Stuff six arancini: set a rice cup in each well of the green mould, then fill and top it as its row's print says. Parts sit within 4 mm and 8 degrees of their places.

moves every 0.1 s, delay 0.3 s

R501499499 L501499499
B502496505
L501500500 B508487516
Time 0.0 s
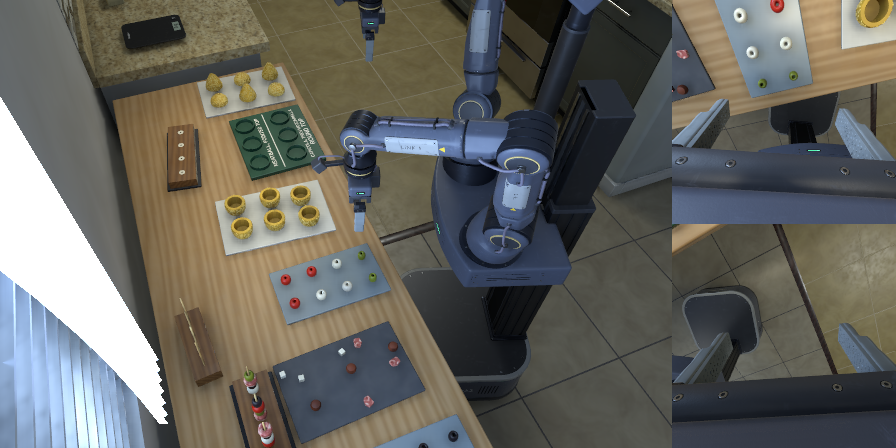C552 R526739606500600500497500600110e596665574 L515741449500600500497500600110e585664421

B516475532
B524463546
B530455557
B534450563
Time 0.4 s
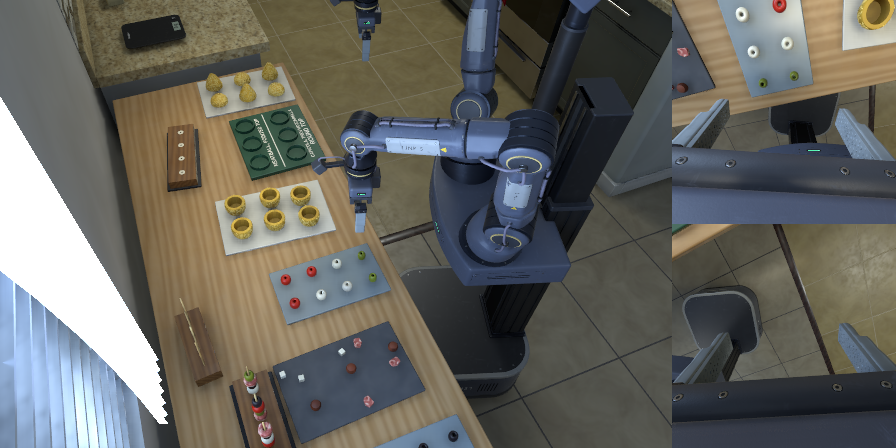C552 R518739606500600500492500600110e589665578 L514741448500600500492500600110e585664425

B534450564
B531455558
B527461551
B519471538
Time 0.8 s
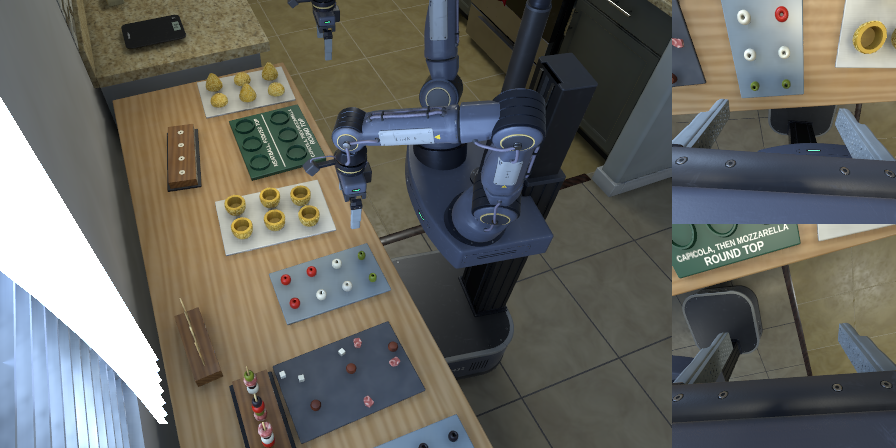C552 R484739607500600500475500597110e560665591 L508742451500600500475500597110e583664439

R503498499 B510483522
hold
hold
hold
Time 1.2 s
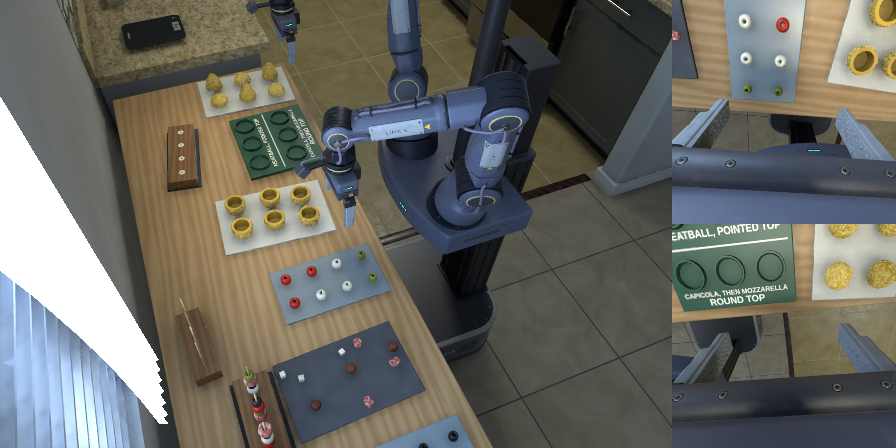C552 R462739603501600500464500593110e540665597 L504742451500600500464500593110e581664448

hold
hold
hold
hold
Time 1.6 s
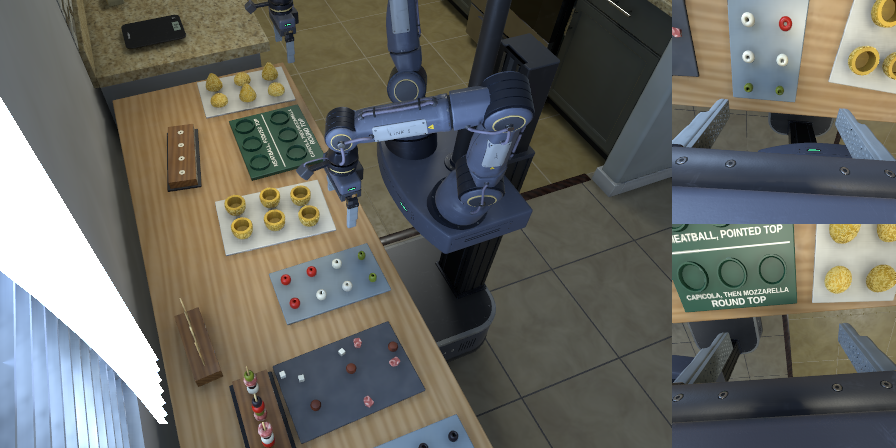C552 R463739603500600500464500593110e539665596 L505742451500600500464500593110e581664448

R503501494500500500460 L501500495500499500460
R504504486500500501460 L500501490500498500460
R506509474500500501460 L499503482500498500460
R507512465 L498504475500498501500
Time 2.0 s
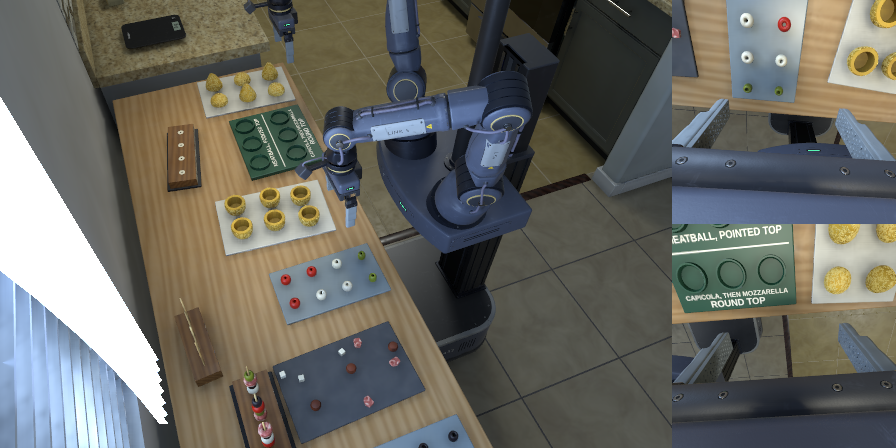C552 R463739602500600500464500593110e539665597 L505742451500600500463500593110e581664448

R509515457500500500470 L497505467500498501460
R510517453 L496506461500498500460
R511518449 L495507457500497500460
R511518449 L495507457500497500473
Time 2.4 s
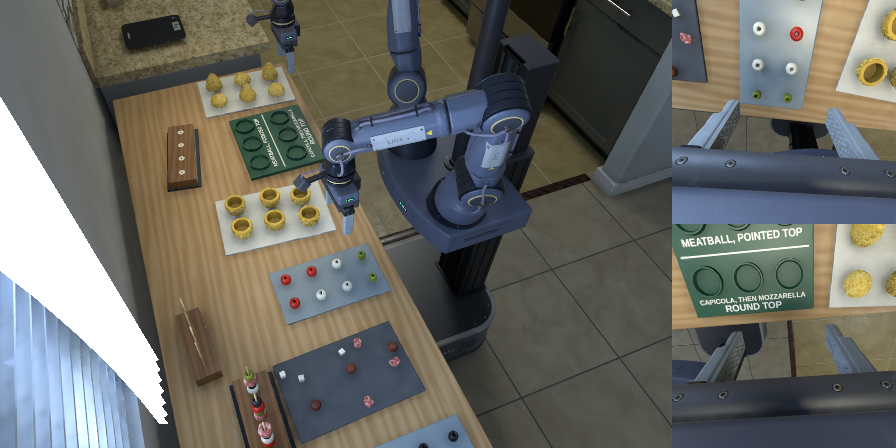C552 R465745589500600500464500593069e541665596 L503743441500600500460500592074e579665447

R511518450 L496506457
R510518452 L496506458500498500500
R510519451 L496507458
R510519450 L496508458499498500500
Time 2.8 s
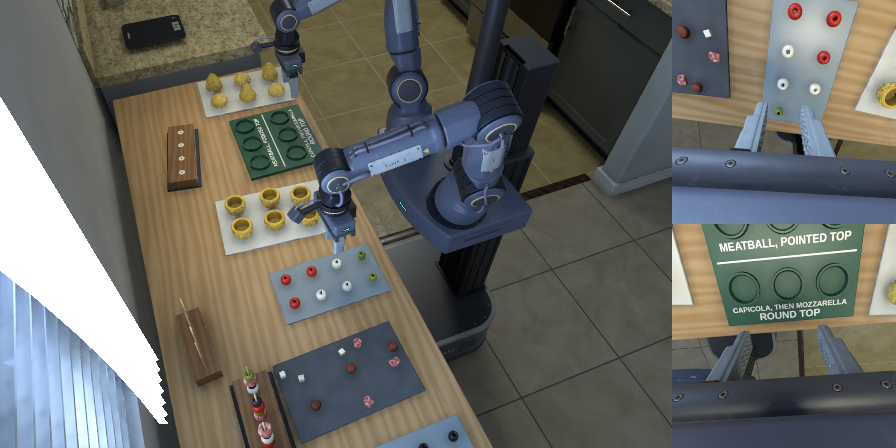C552 R469753568500600500464499593067e537665596 L501746423500600501457500590033e573667444

R511518451 L496507458499497501500
R511518451 L495507458
R510518452 L495507459500498500500
R510519451 L495508458500498500500
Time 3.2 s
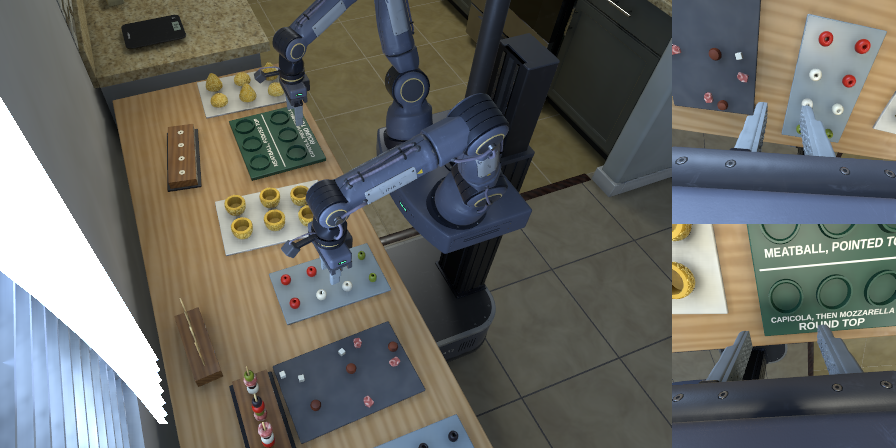C552 R473761546500600500464499593067e527667592 L499750404500600500454500589033e566671438

R510519452 L496508459499498500500
R510519452 L496508459499498500500
R510519452 L495508458500497500500
R510520451 L495509458500497501500
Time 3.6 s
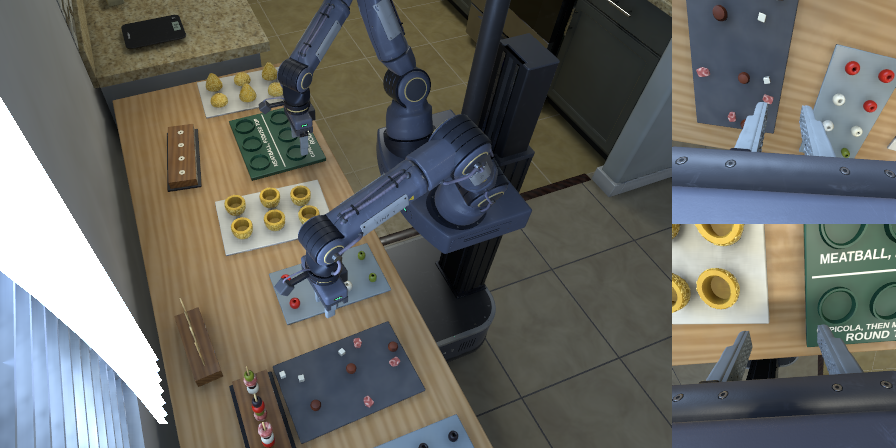C552 R477769526500600500464499593067e514670582 L496753386500600500452500587033e559679431

R511521451e475517460 L495509459
R510520454 L496509462499498500500
R509519457 L496509466499498500500
R507518464 L497508473499498500500
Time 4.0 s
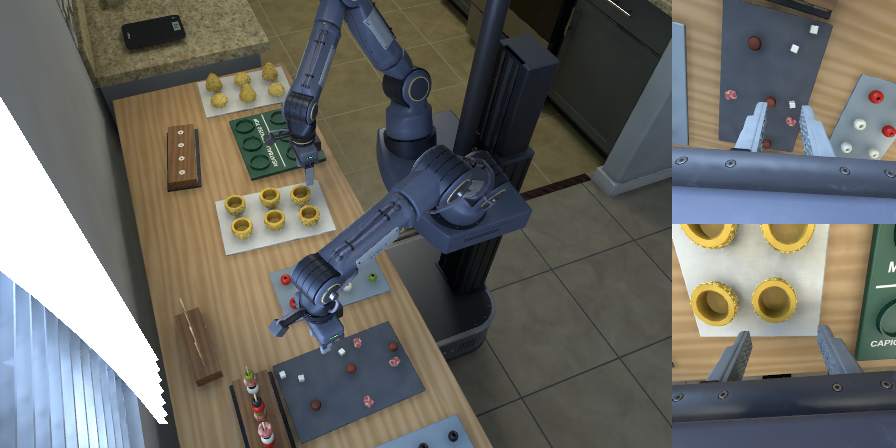C552 R481778505500600501464499593067e503676566 L494757368500600501449499586033e550691422

R506515475 L499507483
R504511485 L499506491
R501504495 L500502497
R501501499
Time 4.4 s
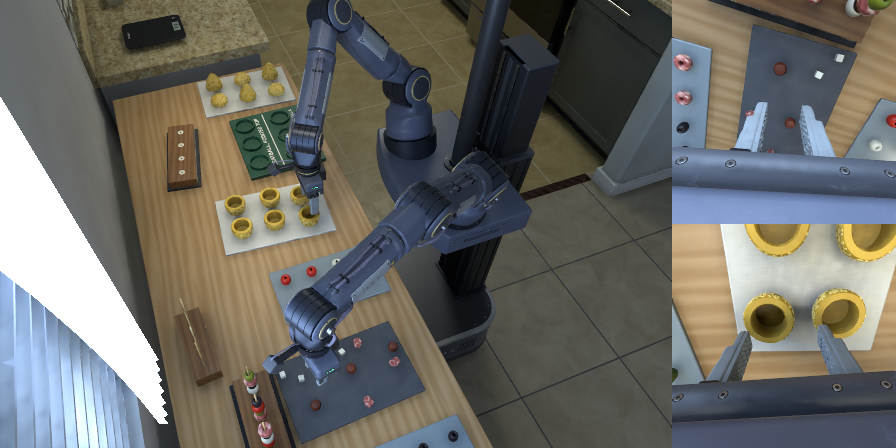C552 R484786489500600501464499593067e498682551 L492762356500600500446500584033e544706415

hold
hold
hold
hold
R500499502 L501498502
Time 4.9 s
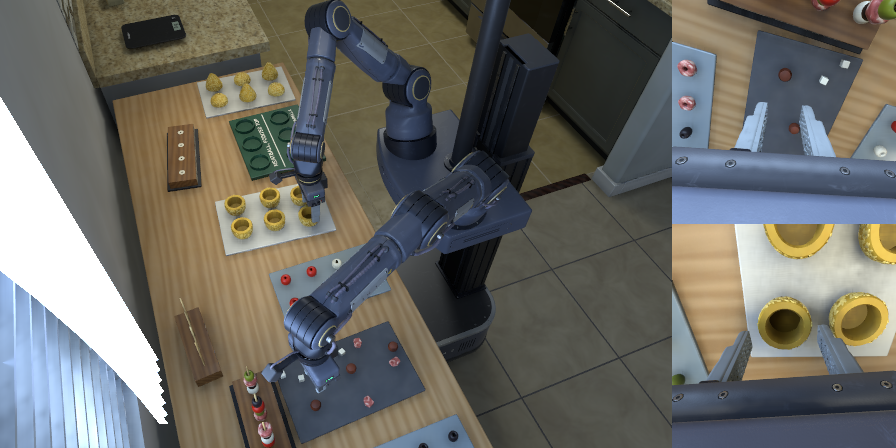C552 R485787487500600500464500593067e498683549 L492762355500600500446500584033e543708414

R501498503 L501497503
hold
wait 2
R497500500
R495502499
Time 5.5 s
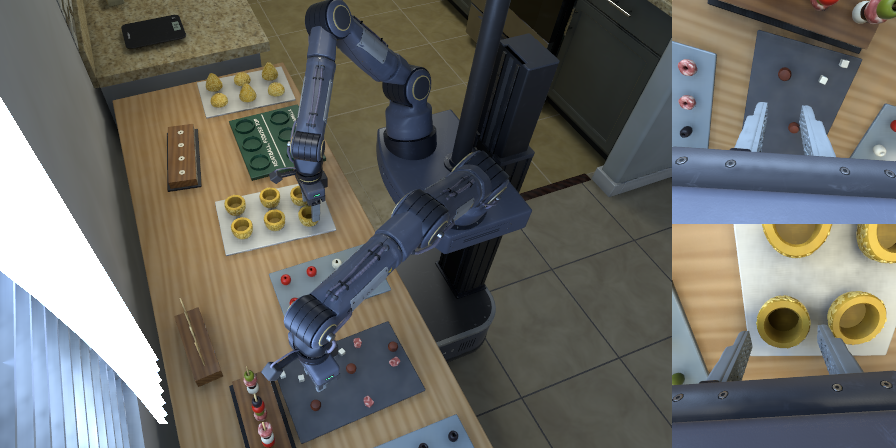C552 R485787487500600500464500593067e498682550 L492762355500600500446500584033e544707415

R497507500
R499512500
R501514501
R501512501
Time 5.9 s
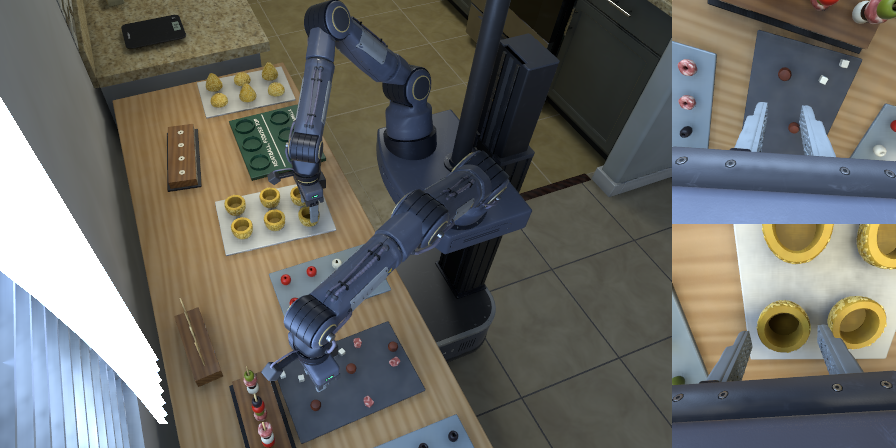C552 R483788487500600500464500593067e497684549 L492762355500600500446500584033e544707415

hold
R500502502
hold
R501500501500500500487
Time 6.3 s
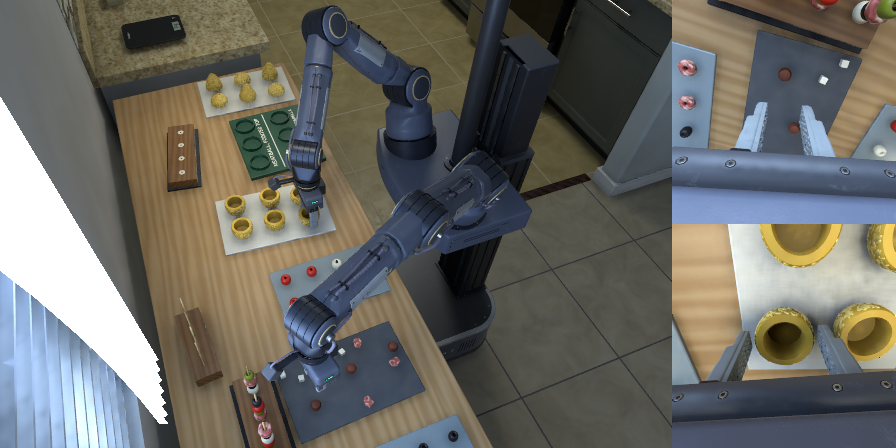C552 R483793487500600500464500593067e496686547 L492762355500600500446500584033e544707415

hold
hold
hold
hold
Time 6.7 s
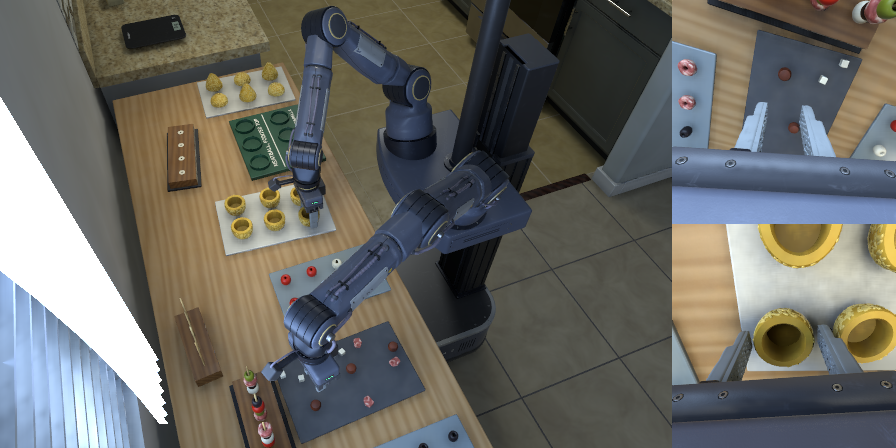C552 R483793487500600500464500593059e496686547 L492762355500600500446500584033e544707415

hold
R500493501
R500485502
R500473503
R497466507
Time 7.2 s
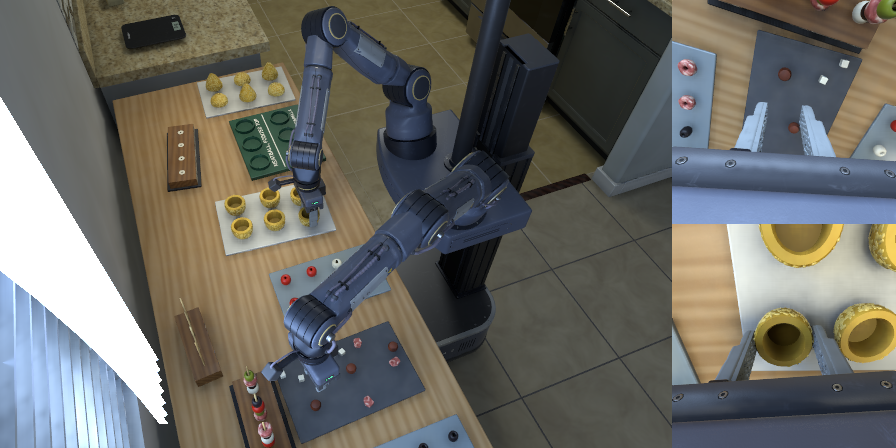C552 R483793487500600500464500593056e496685547 L492762355500600500446500584033e544707415

R489469521
R480478536
R475487545e500494537
R475491546
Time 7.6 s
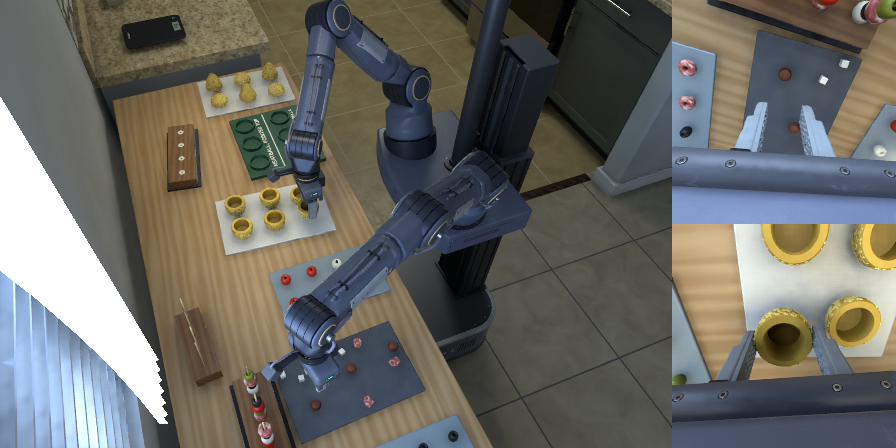C552 R482782488499600500464500593056e500680554 L492762355500600500446500584033e544707415

R474493547
R474495547
R474496548
R474497547
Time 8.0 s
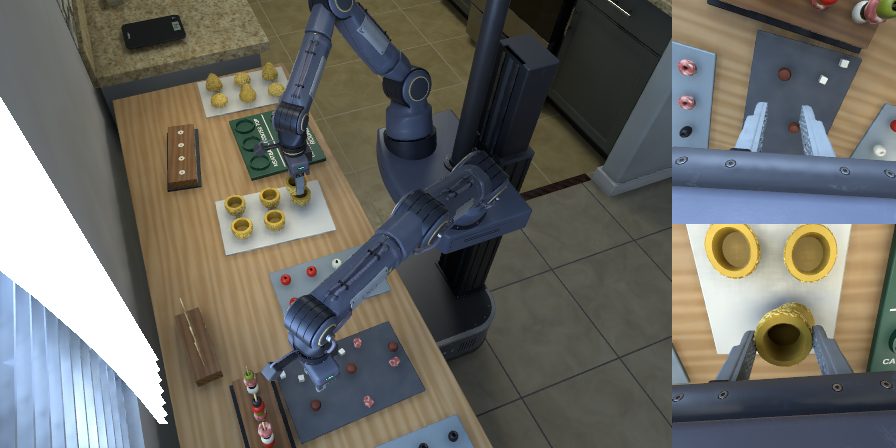C552 R472777506500600500464500593056e501677569 L492762355500600500446500584033e544708415

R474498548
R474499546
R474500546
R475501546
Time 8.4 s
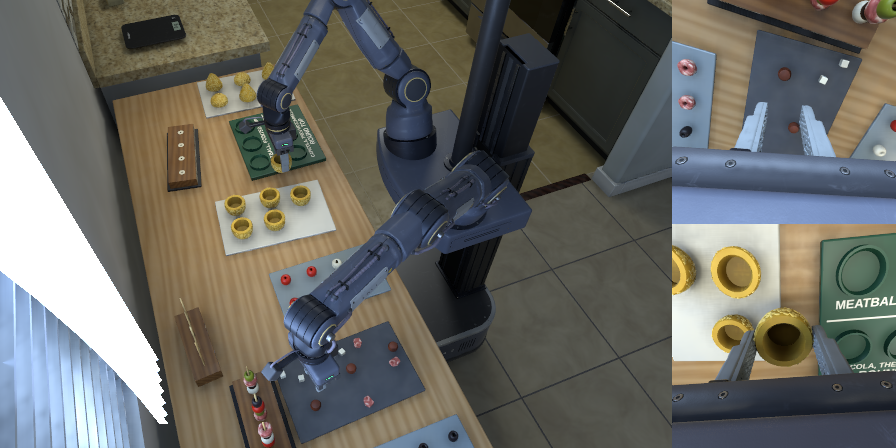C552 R460775526500600500464500593056e503676580 L492762355500600500446500584033e544708415

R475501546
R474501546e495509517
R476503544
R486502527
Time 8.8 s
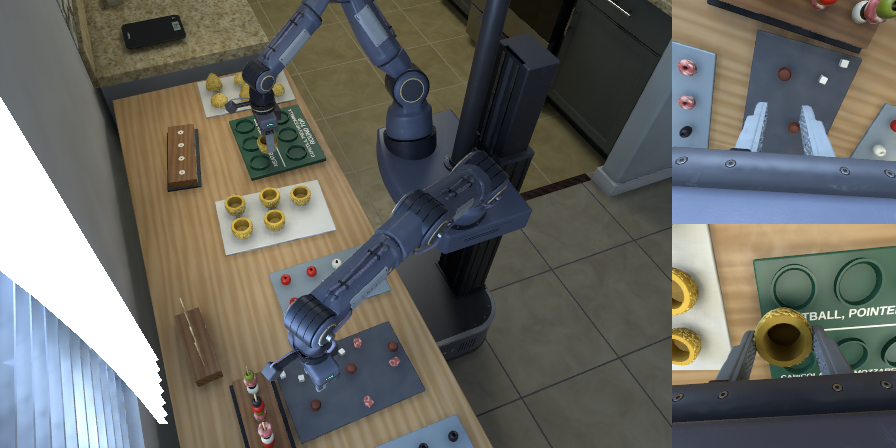C552 R449776546500600500464500593054e504678588 L492762355500600500446500584033e544707415

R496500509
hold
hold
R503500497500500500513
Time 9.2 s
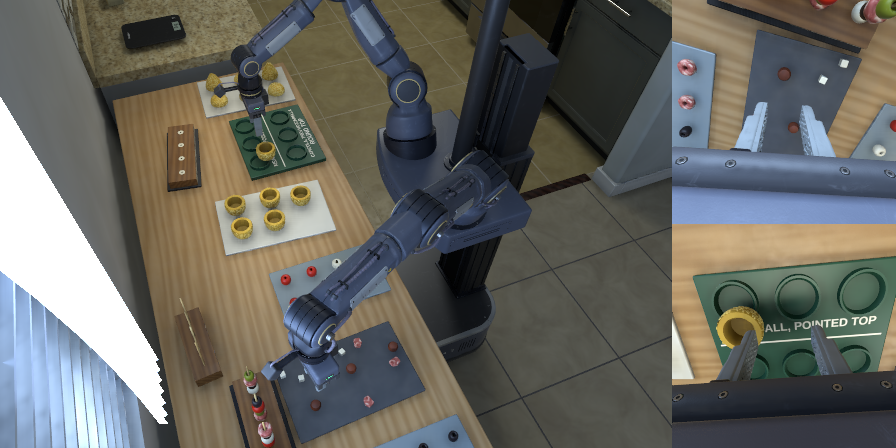C552 R441777560500600500464500593054e502680592 L492762355500600500446500584033e544708415

R506501493
R510503485
R513505479
R515507477
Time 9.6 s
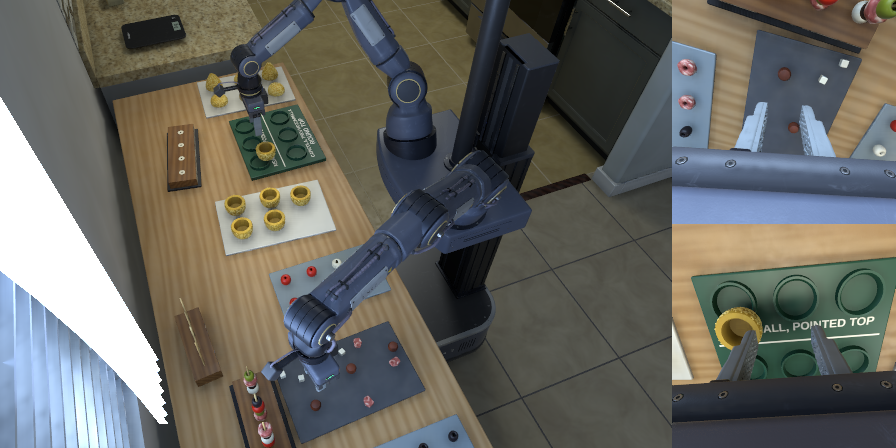C552 R442777559500600500464500593054e502680592 L492762355500600500446500584033e544708415

R514509478
R510510485
R505508492
R503504498
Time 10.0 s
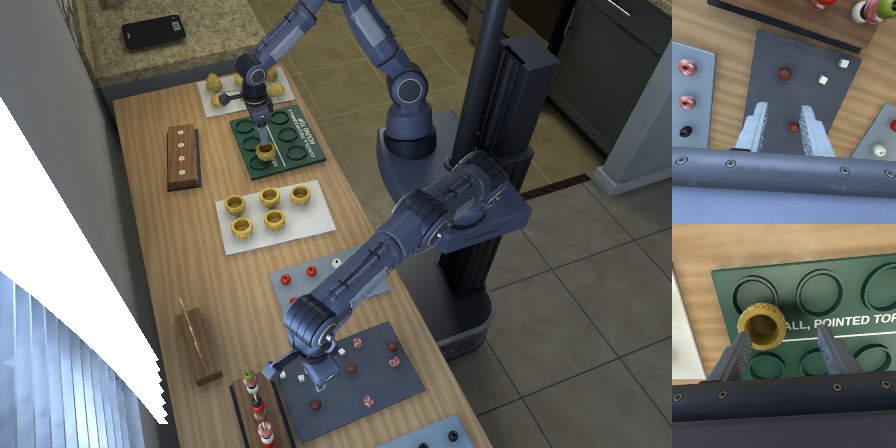C552 R447779550500600500464500593067e502679588 L492762355500600500446500584033e544708415

hold
hold
hold
R500503500
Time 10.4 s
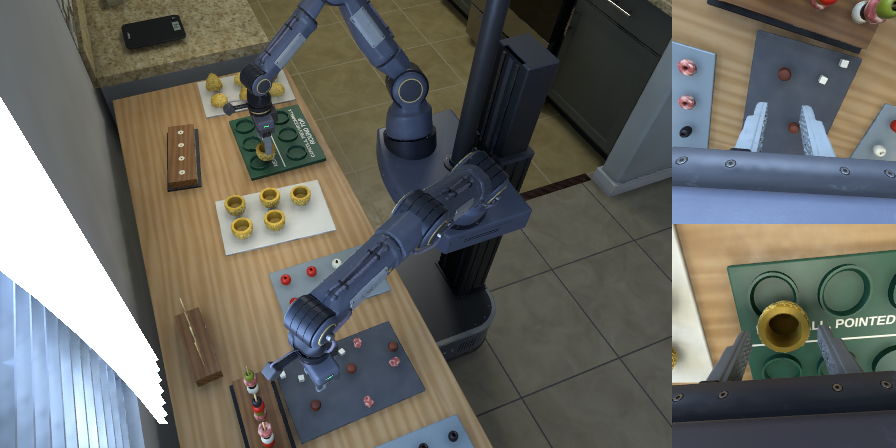C552 R449782547500600500464500593067e501680587 L492762355500600500446500584033e544708415

R499507500
R499512500
R500514501
R501513501
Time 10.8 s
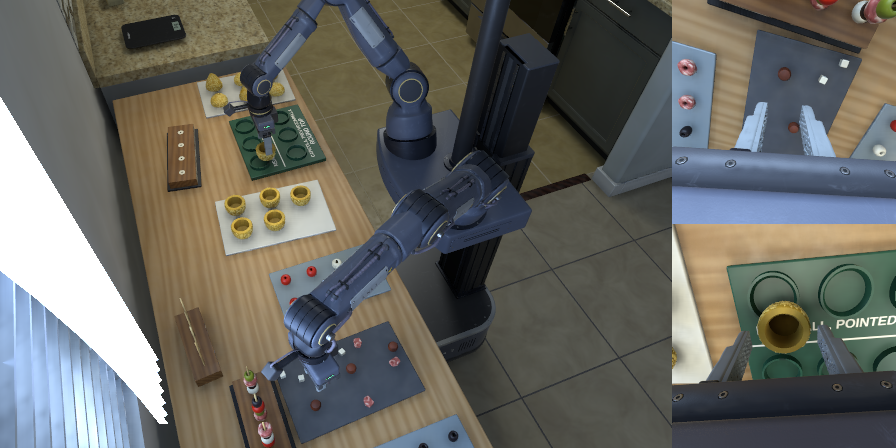C552 R449784547500600500464500593067e500681587 L492762355500600500446500584033e544708415

R501509501
hold
R501500500
R501499500500501500487
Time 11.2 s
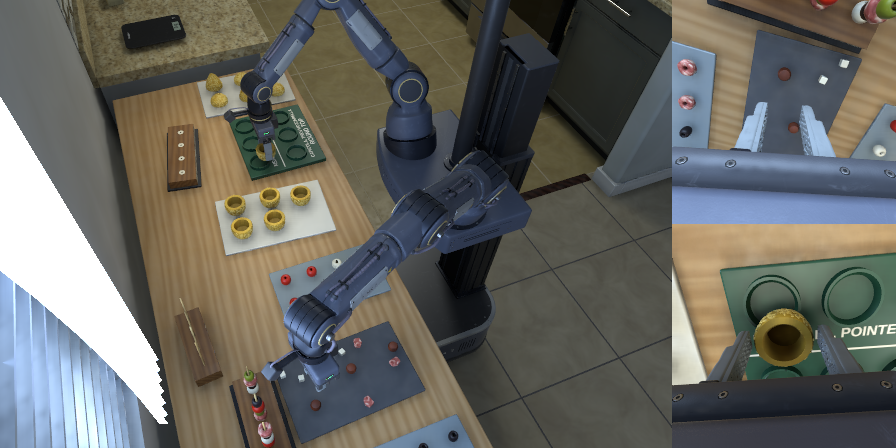C552 R448789547500600500464500593067e497683586 L492762355500600500446500584033e544708415

hold
R501500501
hold
hold
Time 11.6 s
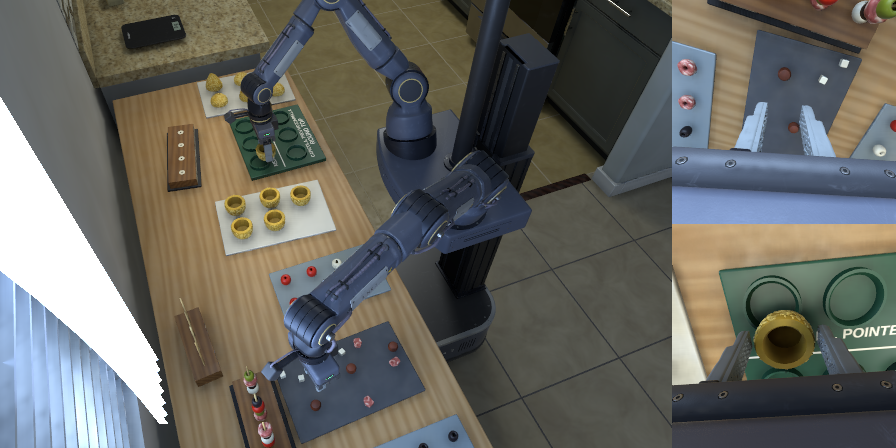C552 R448789547500600500465500594067e497683586 L492762355500600500446500584033e544707415

hold
hold
hold
R501494501
R500488500
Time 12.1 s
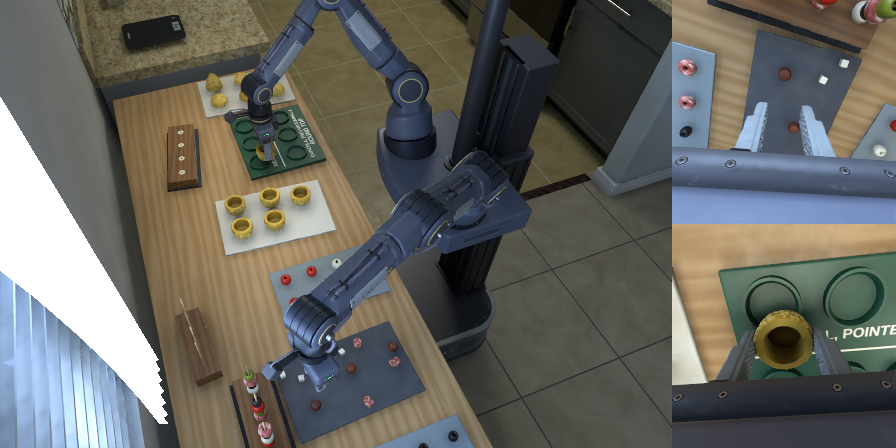C552 R448789547500600500465500594056e497683586 L492762355500600500446500584033e544708415

R494483494
R489484489
R489493489
R492502492
R496504497
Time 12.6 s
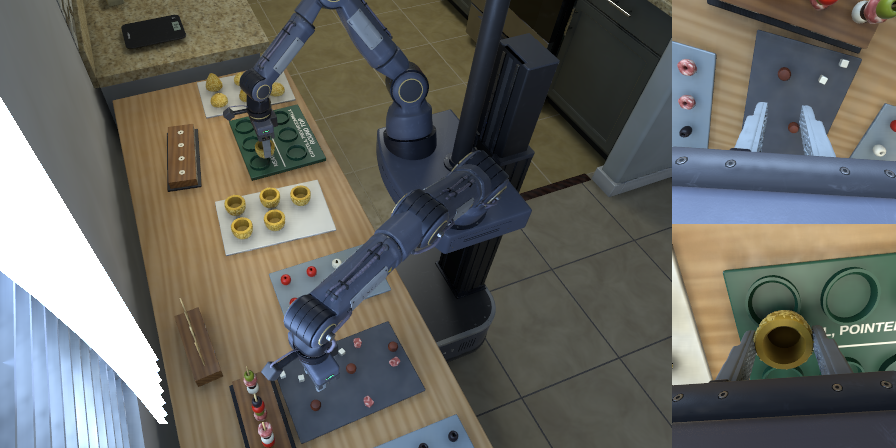C552 R447784545500600500465500594055e498682585 L492762355500600500446500584033e544708415

hold
hold
hold
R501503500
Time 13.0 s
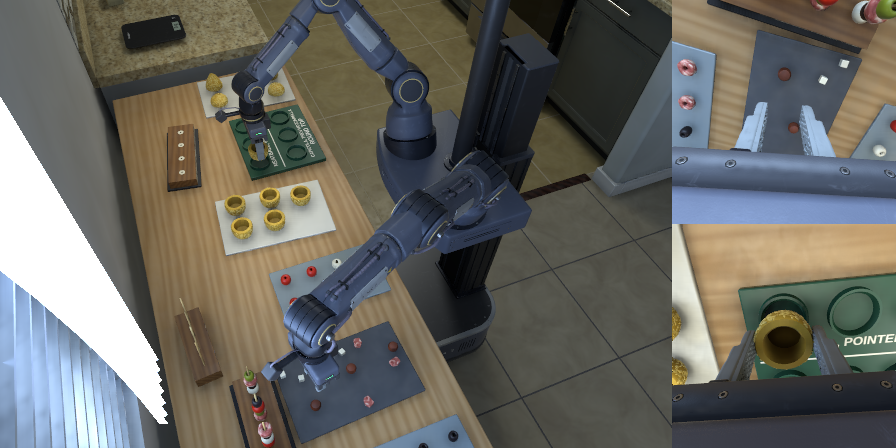C552 R443785542500600500465500594055e495684583 L492762355500600500446500584033e544707415

R500508500500499500500
R500513500
R501514501
R501512501
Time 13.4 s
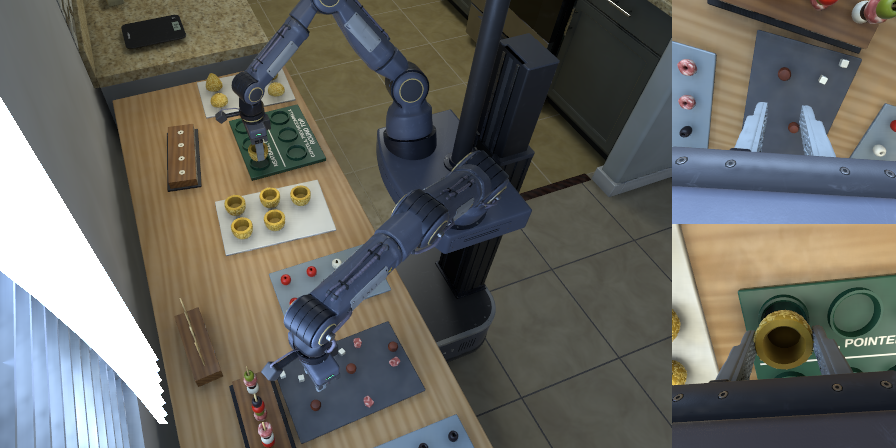C552 R443786542500600500464500593055e495684583 L492762355500600500446500584033e544707415

R501508501499500500511
hold
R501501501500500500500
R501499501
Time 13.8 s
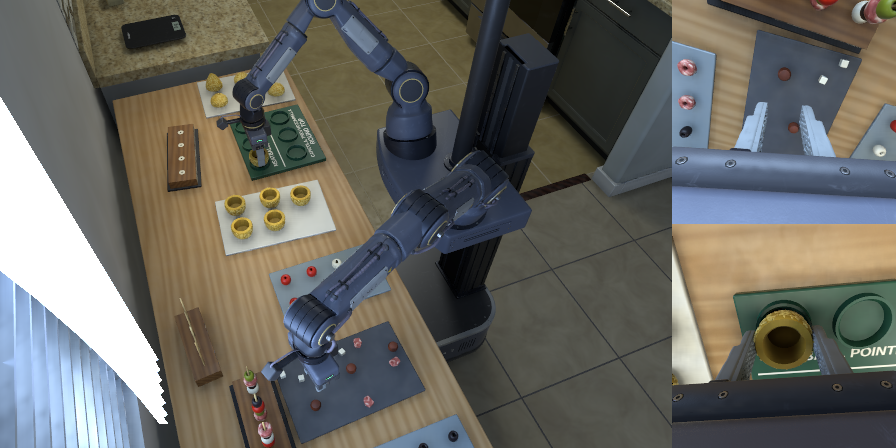C552 R443791542500600500464500593055e493686582 L492762355500600500446500584033e544707415

hold
hold
hold
hold
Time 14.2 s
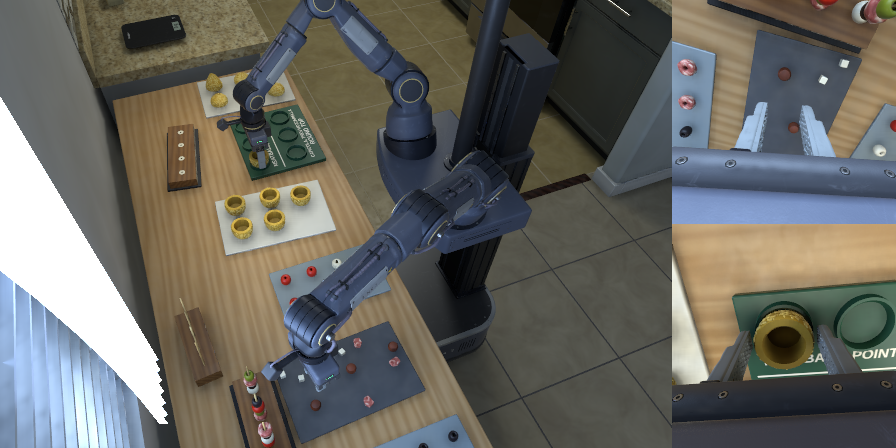C552 R443792542500600500464500593066e492686582 L492762355500600500446500584033e544707415

R501493501
R501486500
R500475498
R500468493
R499475477e500498492
R497487459e490507480
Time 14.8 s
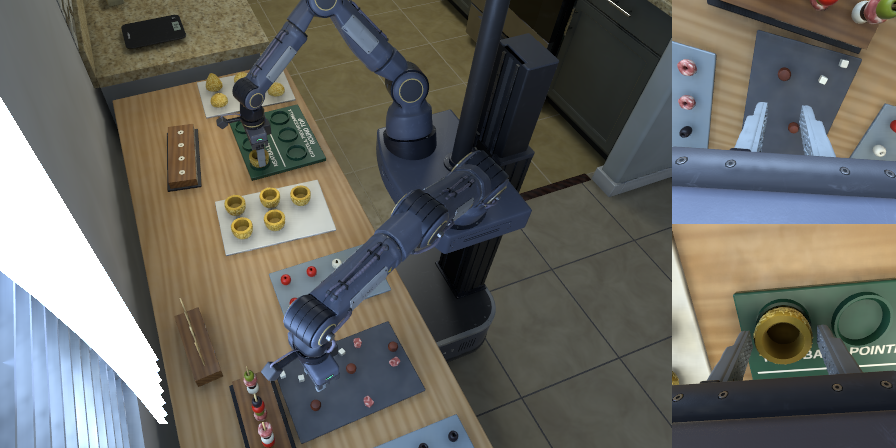C552 R444788542500600500464500593066e495684583 L492762355500600500446500584033e544707415

R496496450e484512471
R496500449
R497502450
R497503449
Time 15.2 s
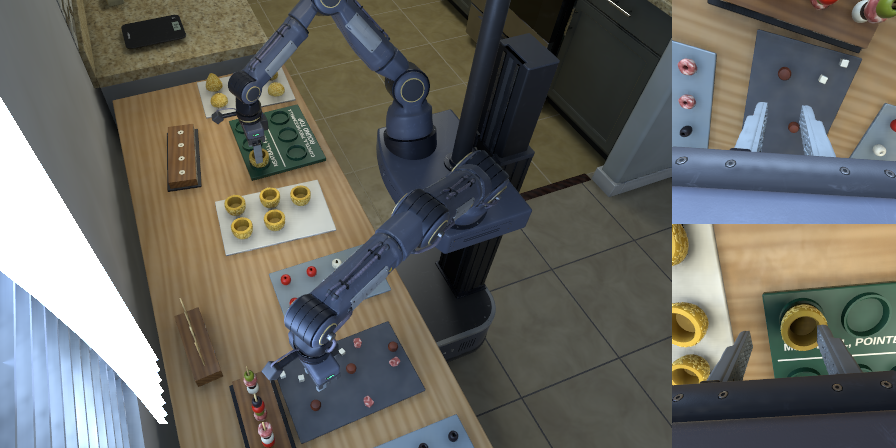C552 R442779530500600500464500593066e493685576 L492762355500600500446500584033e544708415

R496504449
R496505448
R496506450
R497507451
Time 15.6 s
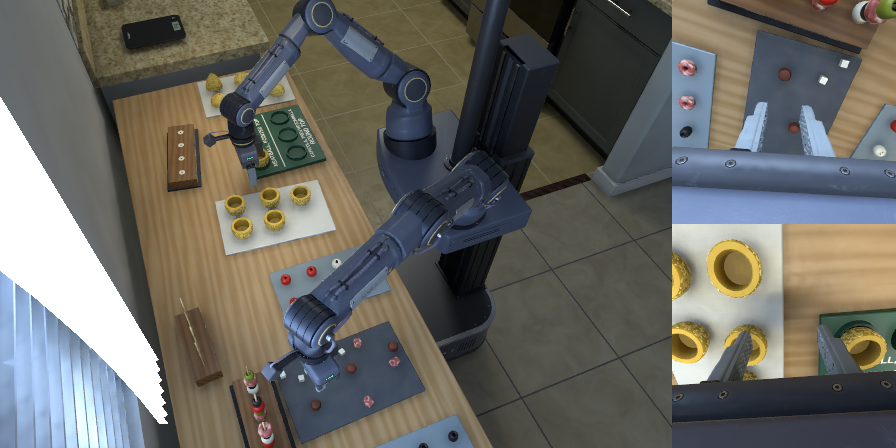C552 R440780508500600500464500593066e487692560 L492762355500600500446500584033e544707415

R497508456
R498509462
R498509475
R499508485
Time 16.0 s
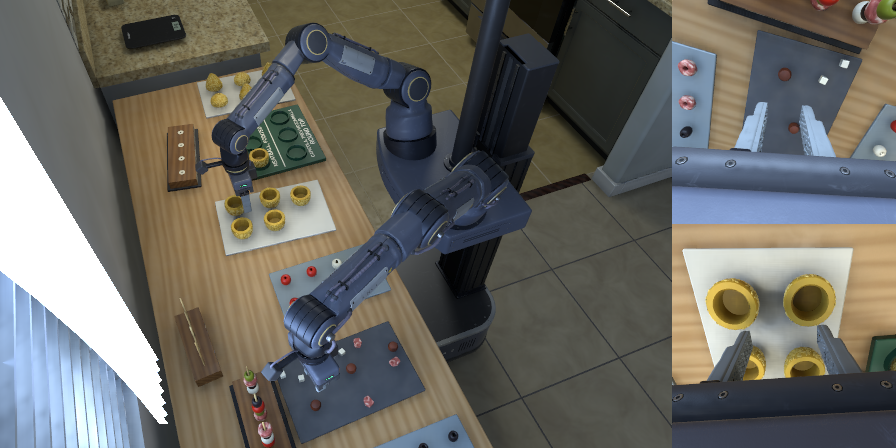C552 R439783486501600500464500593066e484702543 L492762355500600500446500584033e544707415

R500504494
hold
R500499502
hold
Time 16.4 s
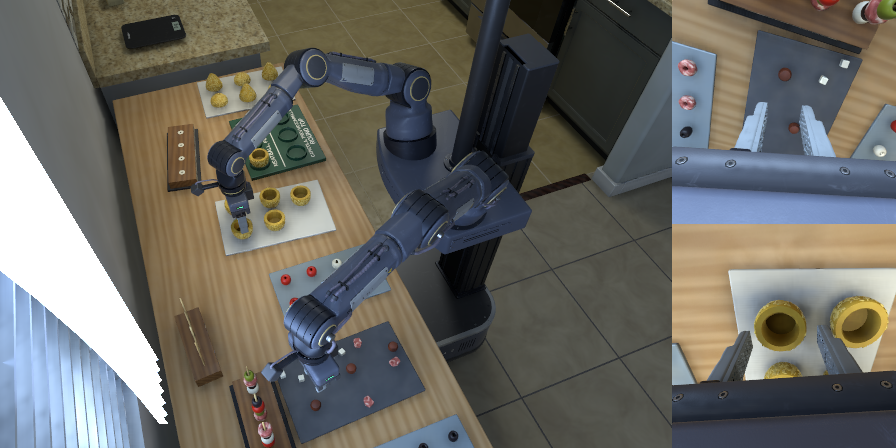C552 R438787476500600500464500593066e484708536 L492762355500600500446500584033e544707415

R500500502
R501503502
R501506502
R500510501
R500513501
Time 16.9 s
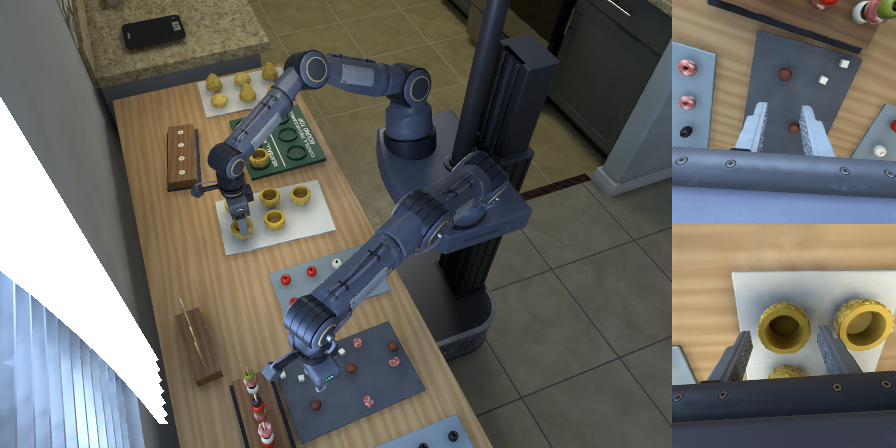C552 R438787476500600500464500593066e484708536 L492762355500600500446500584033e544707415

R501512501
R501507501
R501503501
hold
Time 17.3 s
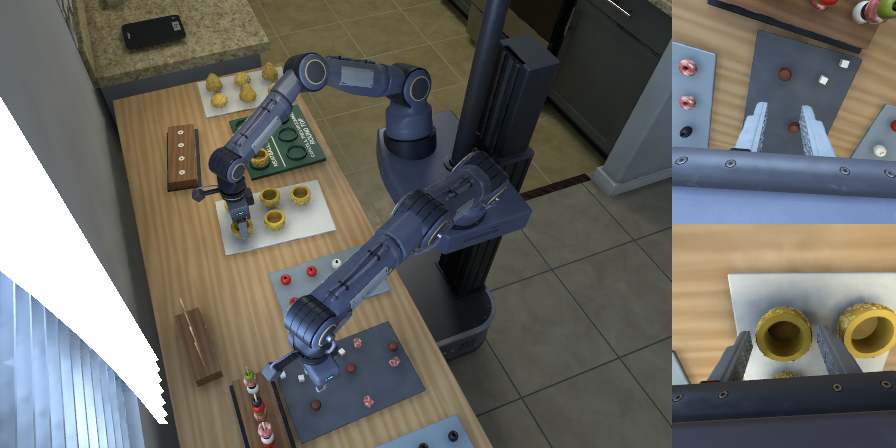C552 R438792476500600500464500593066e483710535 L492762355500600500446500584033e544707415

hold
R501499502500501501488
hold
R501499501500500500500
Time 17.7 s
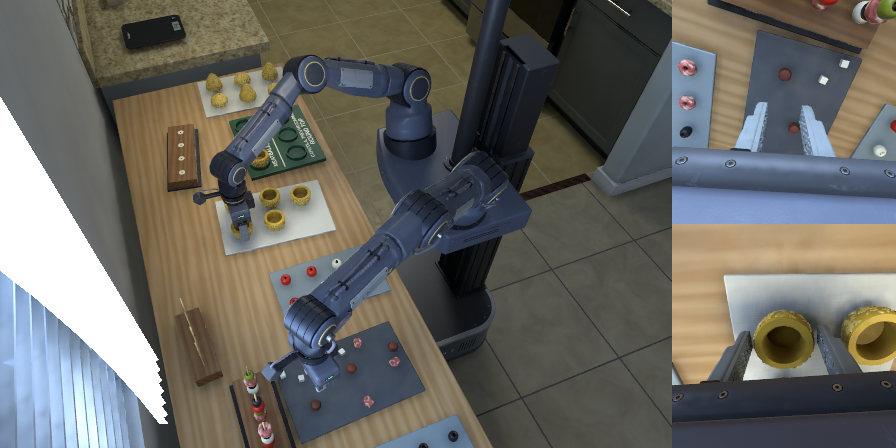C552 R438794476500600500464500593066e483711535 L492762355500600500446500584033e544707415

hold
hold
hold
R501493501
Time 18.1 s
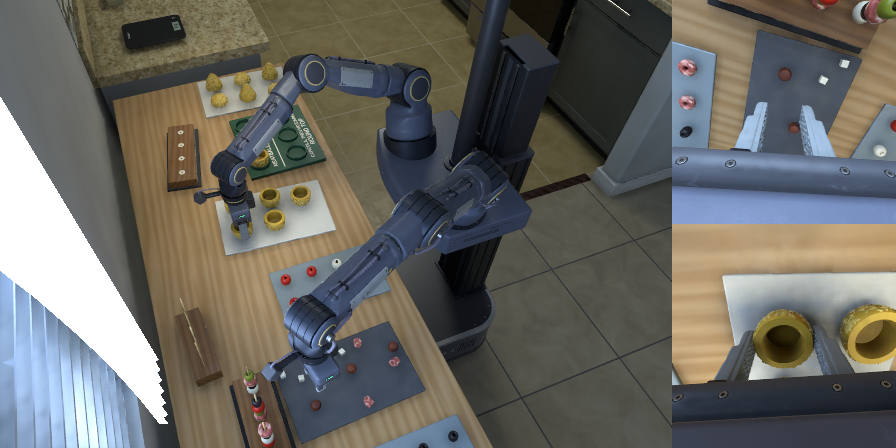C552 R438794476500600500464500593056e483710535 L492762355500600500446500584033e544707415

R500485503e499498504
R499474510
R499470522
R498472536
R496479547
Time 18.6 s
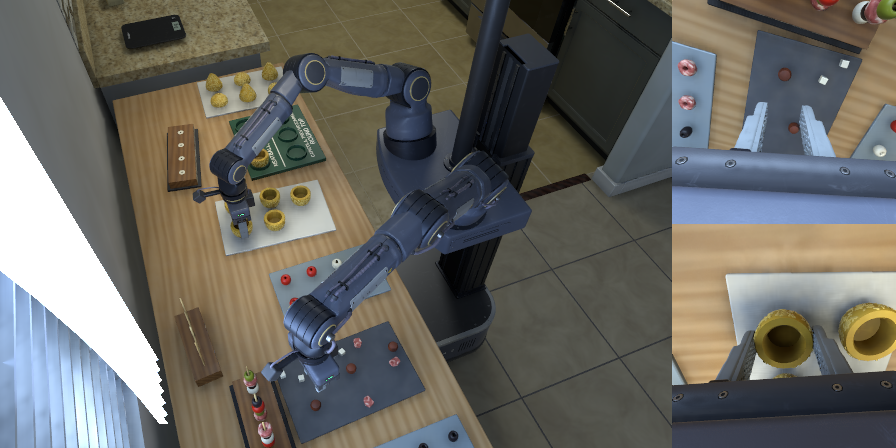C552 R437790476500600500464500593055e483708537 L492762355500600500446500584033e544707415

R495485554
R496489555
R496492554
R496493555
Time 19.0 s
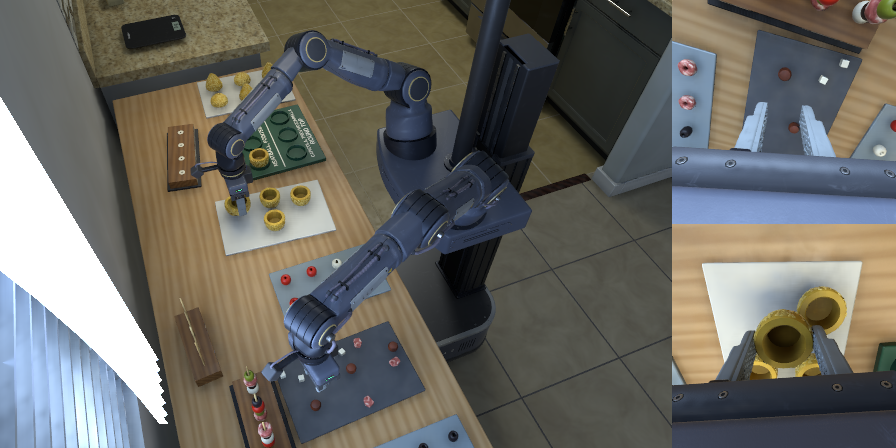C552 R436780492500600500464500593055e485697552 L492762355500600500446500584033e544707415

R495495556
R495496557
R495498556e507494534
R496499555
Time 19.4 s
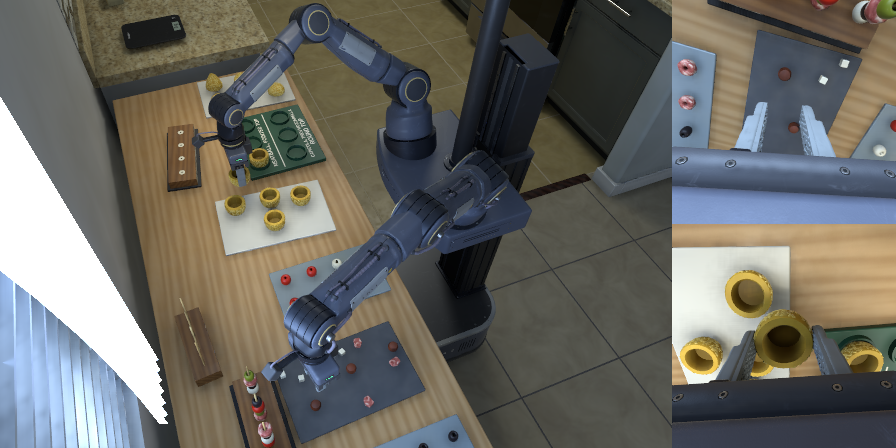C552 R434777515500600500464500593055e488690568 L492762355500600500446500584033e544707415

R496500555
R496500554
R495502555
R495503556
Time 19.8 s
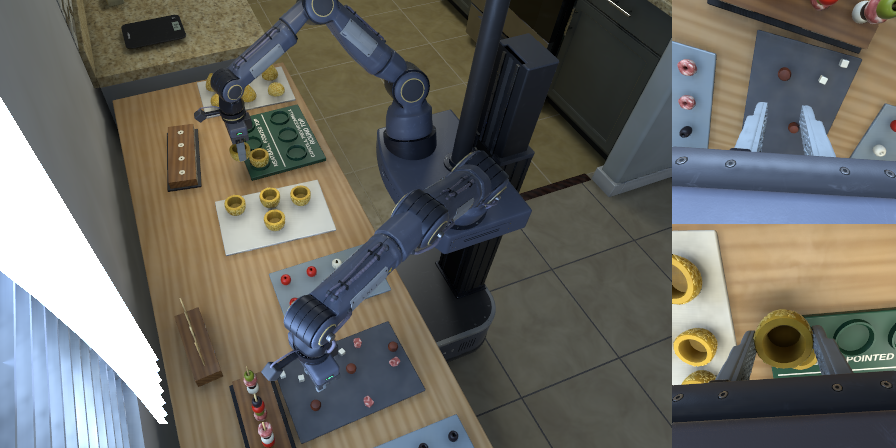C552 R432776538500600500464500593055e492687582 L492762355500600500446500584033e544707415

R496505555
R496507554
R496510550
R497512543
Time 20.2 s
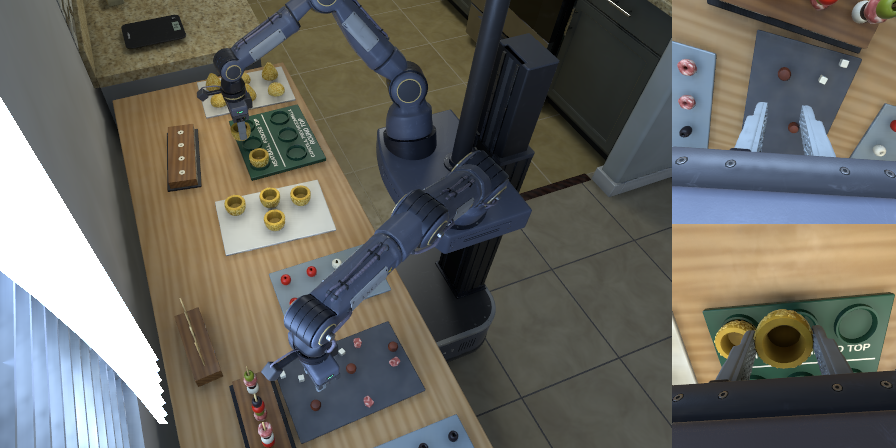C552 R430777561500600500464500593055e496686592 L492762355500600500446500584033e544708415

R498512528
R499511516
R500506507e497506506
hold
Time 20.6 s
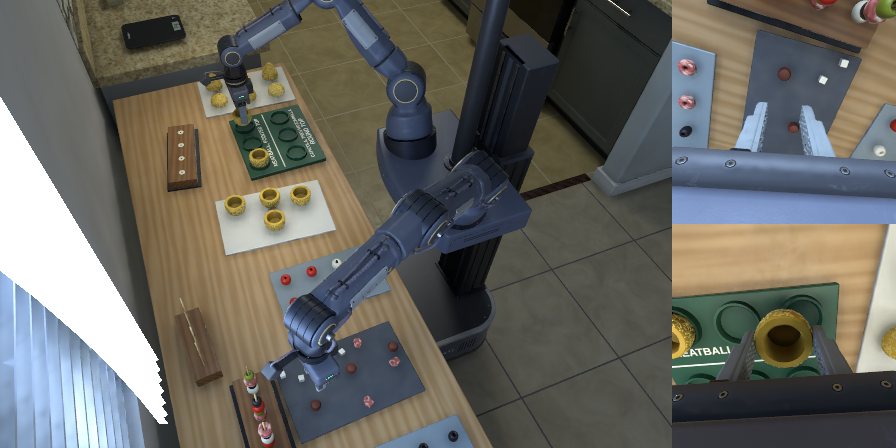C552 R428782581500600500464500593055e496688598 L492762355500600500446500584033e544708415

hold
hold
hold
hold
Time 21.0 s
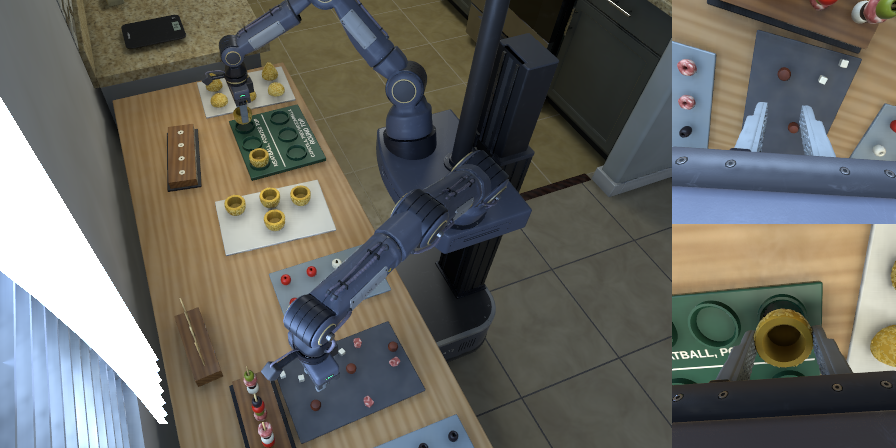C552 R428784584500600500464500593055e496689600 L492762355500600500446500584033e544707415

R502499499
hold
hold
hold
R500504500
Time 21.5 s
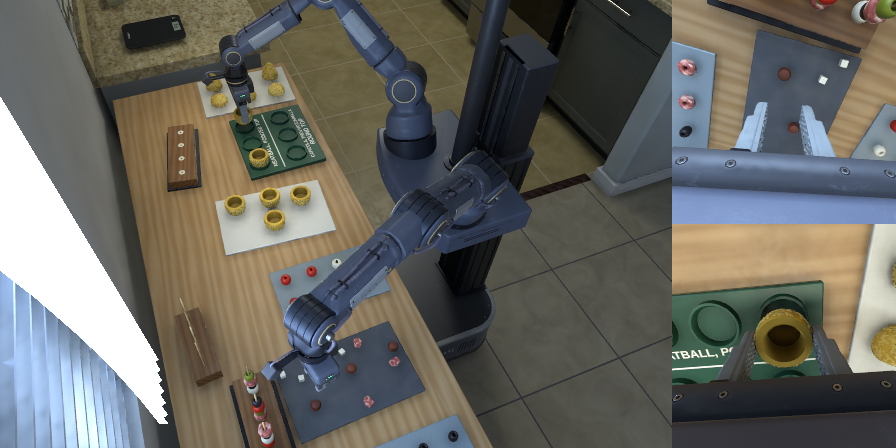C552 R428784583500600500464500593055e496689599 L492762355500600500446500584033e544707415

R500509500
R501514500
R501514501
R501511501
R501508501500500500512
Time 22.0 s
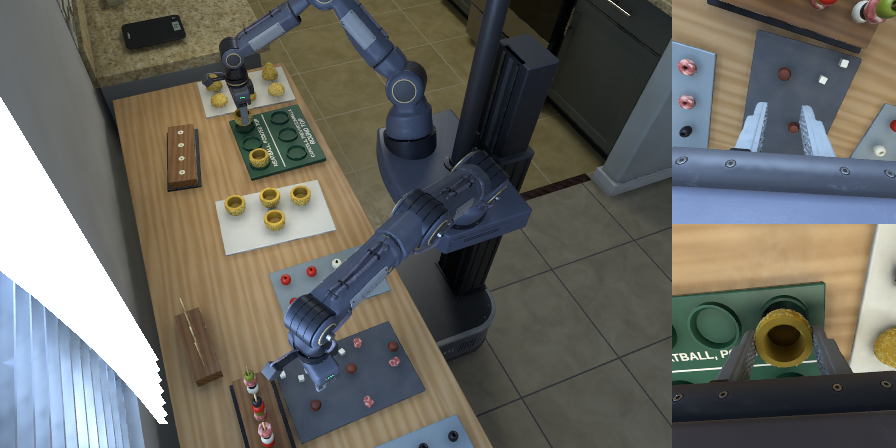C552 R428787583500600500464500593055e494691599 L492762355500600500446500584033e544707415

hold
hold
hold
hold
